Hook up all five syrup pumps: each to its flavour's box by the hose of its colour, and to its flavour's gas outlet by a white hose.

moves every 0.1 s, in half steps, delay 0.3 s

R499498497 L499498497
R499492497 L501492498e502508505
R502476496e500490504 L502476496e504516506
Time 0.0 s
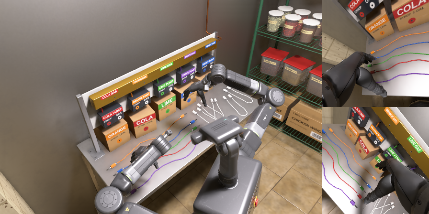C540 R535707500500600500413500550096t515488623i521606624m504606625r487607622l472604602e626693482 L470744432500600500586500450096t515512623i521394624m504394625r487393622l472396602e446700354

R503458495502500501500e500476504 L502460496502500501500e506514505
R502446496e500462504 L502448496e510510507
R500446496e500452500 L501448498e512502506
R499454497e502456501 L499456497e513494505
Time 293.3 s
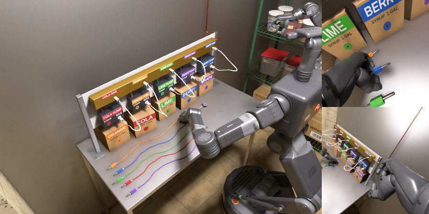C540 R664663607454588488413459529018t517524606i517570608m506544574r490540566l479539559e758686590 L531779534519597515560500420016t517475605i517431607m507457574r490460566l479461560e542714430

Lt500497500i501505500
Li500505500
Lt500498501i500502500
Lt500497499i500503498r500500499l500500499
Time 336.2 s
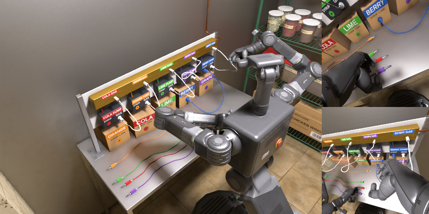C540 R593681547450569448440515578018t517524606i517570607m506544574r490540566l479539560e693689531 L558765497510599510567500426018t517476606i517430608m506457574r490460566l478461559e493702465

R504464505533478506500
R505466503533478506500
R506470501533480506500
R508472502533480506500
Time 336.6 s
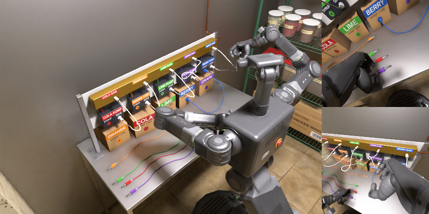C540 R595673549453578458429494570018t517524606i517570607m506544574r490540566l479539560e691688533 L558765497510599510567500426018t517476606i517430608m506457574r490460566l478461559e493702465

R506474501532480508500
R507478499532480508500
R505484498531482505500
R504486497529482506500
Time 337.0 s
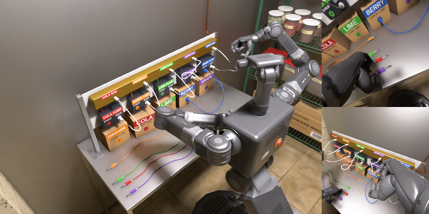C540 R597667550455585471420476554018t517524606i517570607m506544574r490540566l479539560e690688534 L558765497510599510567500426018t517476606i517430608m506457574r490460566l478461559e493702465

R501490498521486504500
R499496497514492503500
hold
R499498497503498499500
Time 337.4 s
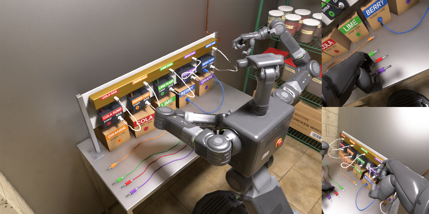C540 R598664551455588484415462536018t517524606i517570607m506544574r490540566l479539560e691688534 L558765497510599510567500426018t517476606i517430608m506457574r490460566l478461559e493702465

R498498499
R496498498500500500500
R496498498
hold
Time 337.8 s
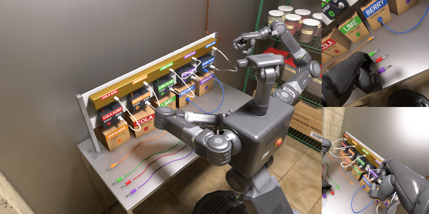C540 R599663551454588489414459530018t517524606i517570607m506544574r490540566l479539560e691688533 L558765497510599510567500426018t517476606i517430608m506457574r490460566l478461559e493702465

hold
hold
R497498496 L496498495
R496498495
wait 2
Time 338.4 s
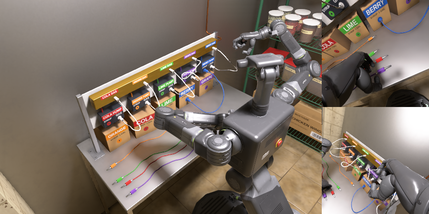C540 R599663551454588488414459530018t517524606i517570607m506544574r490540566l479539560e691688533 L558765497510599510567500426018t517476606i517430608m506457574r490460566l478461559e493702465

hold
L494512504502502496500
R498498499 L490526506505502494500
L488534505507502490500
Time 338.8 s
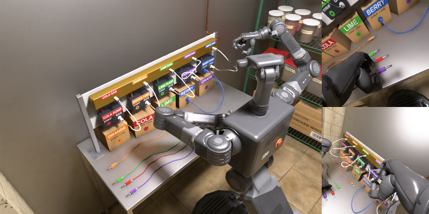C540 R598663551454588488414459530018t517524606i517570607m506544574r490540566l479539560e691688533 L557765497510599510567500426018t517476606i517430608m506457574r490460566l478461559e492702464

L489536503508502488500
L494538504506502492500
L498540504505502496500
L500532504e499536488
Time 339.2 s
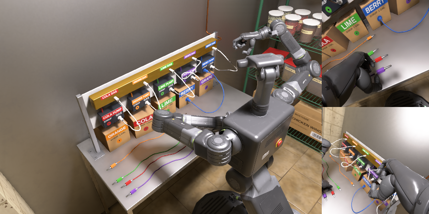C540 R598663551454588488414459530018t517524606i517570607m506544574r490540566l479539560e691688533 L556769498514598512566500425018t517476606i517430608m506457574r490460566l478461559e490705461

L499522502e498538486
L498510499
hold
hold
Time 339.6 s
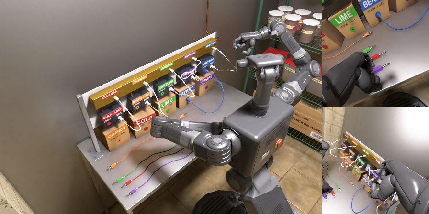C540 R598663551454588488414459530018t517524606i517570607m506544574r490540566l479539560e691688533 L556777499518597515565500424018t517476606i517430608m506457574r490460566l478461559e488711458

hold
Lt500495501i500505501
Li500505500
L498502499i500505500
Lt500498500i501505500
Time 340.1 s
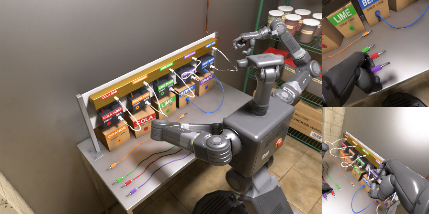C540 R598663551454588488414459530018t517524606i517570607m506544574r490540566l479539560e691688533 L556778499518597516565500424017t517476606i517430607m506457574r490460566l478461559e488714456

Li501505500
Lt500498500i501505500
Lt500497500i500505500
Lt500496500i500505500
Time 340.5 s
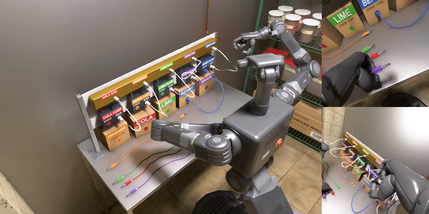C540 R598663551454588489414459530018t517524606i517570607m506544574r490540566l479539560e691688533 L556778499518597515565500424010t518471606i518436608m506457574r490460566l478461559e488714456

Lt500498499i500502499
Lt500493497i501507496m500500497r500500497l501500498
Lt501487494i502512493
Lt501487494i503513493m500500497r500500497l501500497
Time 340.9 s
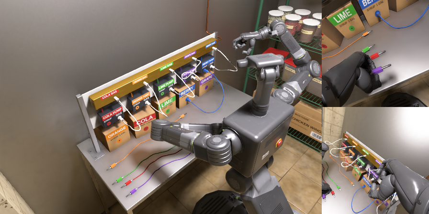C540 R598663551454588488414459530018t517524606i517570607m506544574r490540566l479539560e691688533 L556778499518597516565500424006t518470606i518440608m506457574r490460566l478461559e488714456

Lt502485493i503514493m500500497r500500497
Lm500500497r500500497l501500498
Lm501500497r500500497l500500498
Lm501500497r500500497l500500498
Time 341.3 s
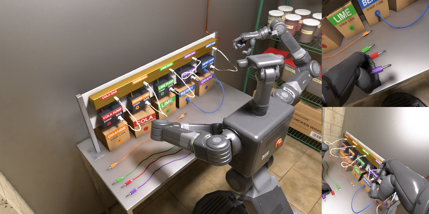C540 R598663551454588488414459530018t517524606i517570607m506544574r490540566l479539560e691688533 L556779499518597515565500424003t518468606i521442606m506457571r490460563l479461557e488714456

hold
L498498499m500500497r500499497l500499498
L499480502
L498460504t501488493i503512494m500499498l500499498
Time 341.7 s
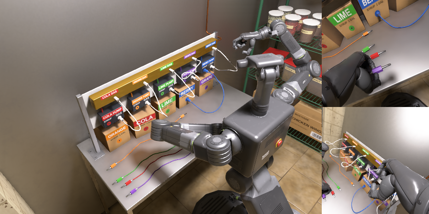C540 R598663551454588489414459530018t517524606i517570607m506544574r490540566l479539560e691688533 L556778499518597515565500424003t518467606i518442607m507457567r490460559l479460554e488714456

L496442507t500492496i501508497m500499498r500499499e495464506
L497436510501500498500t500494497i498506498l500499499e495458506
L497434514500494491500i496506498m500499499r499499499l500499499e490460502
L494438515498490486500r499499499e488472494
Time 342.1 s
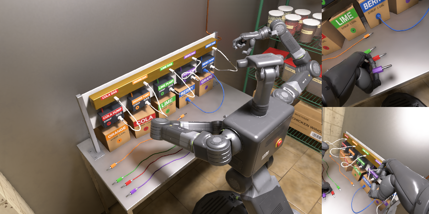C540 R598663551454588488414459530018t517524606i517570607m506544574r490540566l479539560e691688533 L556773500518597515565500424003t518467606i524442607m507456564r490459557l478459552e488712457

L494442517499486479500t501494496r499498499e485484486
L494448517499482475500e484490483
L493452519499480472500
L494454520497480471500
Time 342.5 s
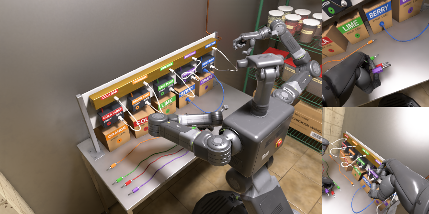C540 R598663551454588488414459530018t517524606i517570607m506544574r490540566l479539560e691688533 L555760503524596516569495428004t517467607i518441608m507455563r490458556l478458551e485705457

L495458518498478470500
L497460519499476468500
L497464519499476468500
L498464517499476468500
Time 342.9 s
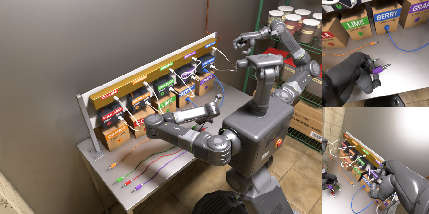C540 R598663551454588488414459530018t517524606i517570607m506544574r490540566l479539560e691688534 L555750507540589519576479439004t518467607i518441608m507455563r489457556l478458551e482703453

L496468516499478468500
L497470514498478470500
L499474515498478470500
L501474516499478470500e497510492
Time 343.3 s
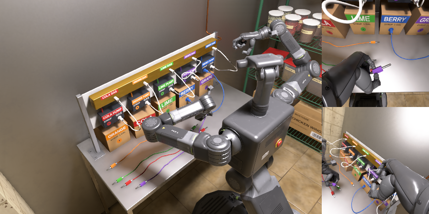C540 R598663551454588488414459530018t517524606i517570607m506544574r490540566l479539560e691688534 L555742511556578527578460452004t518467607i518441608m507455563r489457556l478458551e480706449

L499476515499476468500e498510490
L499476515499476468500
L500480513499478468500
L502480514499478468500
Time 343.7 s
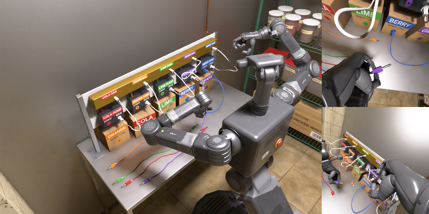C540 R598663551454588488414459530018t517524606i517570607m506544574r490540566l479539560e691688533 L556736516567565536574443466004t518467607i518441608m507455563r489457556l478458551e479708447

L502482514498476470500
L503482513498476470500
L504484513499478468500
L503486515499478468500
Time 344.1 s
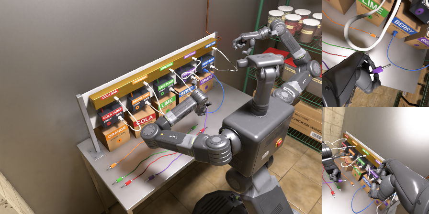C540 R598663551454588488414459530018t517524606i517570607m506544574r490540566l479539560e691687533 L556731519573549547564426479004t518467607i518441608m507455563r489457556l478458551e479712445

L503486515499478468500
L503486515499478470500e523552503
L504488518499478470500e555598510
L504488518499476468500e588624514
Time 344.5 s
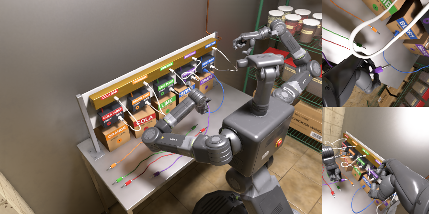C540 R598663551454588488414459530018t517524606i517570607m506544574r490540566l479539560e691687533 L557728523574535557550414488004t518467607i518441608m507455563r489457556l478458551e480717444

L503490520499476468500t501493496e603618515
L502492523499476468500t501491495i502509496e607598515
L499494529498476470500t501490494i502511495e607578515
L495494536498476470500t501494496i501507497e600556515
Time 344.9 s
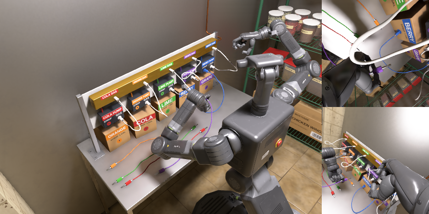C540 R598663551454588488414459530018t517524606i517570607m506544574r490540566l479539560e691688533 L558725527570520569531405496004t518467607i518441608m507455563r489457556l478458551e490735445

L485498555499484479500t501492495i501508496
L473500574500492491500t501494496i501507497e506482528
L460500578e475460530
L454502573t501492495i502508496e475462527
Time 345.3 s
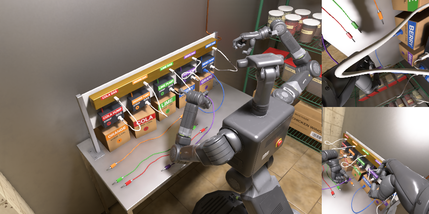C540 R598663551454588488414459530018t517524606i517570607m506544574r490540566l479539560e691688533 L557723535559505580506400502004t518467606i518441608m507455563r489457556l478458551e512752448

L451502565t500493496i501507497
L456500556
L461498545t500494496e482466518
L469498534e474464511
